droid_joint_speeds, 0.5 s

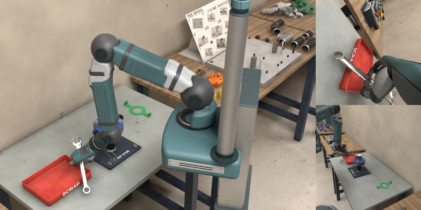R joints 0 61 125 -52 -44, 516 -13 85, 27 -42 -87, 83 55 -1, 7, tips 18 31 107, 18 61 108, 6 45 63. Torso joints 816. Base. Camera -112 1333 1333, 19 -81 -55, -97 -23 0

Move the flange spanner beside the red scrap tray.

[0.00, 0.18, -0.12, -0.06, 0.00, 1.00, 0.000, 0.000, 0.000, 0.000, 0.000, 0.000, 0.000, -0.002, 0.002, 0.000, 0.000, 0.000, 0.000]
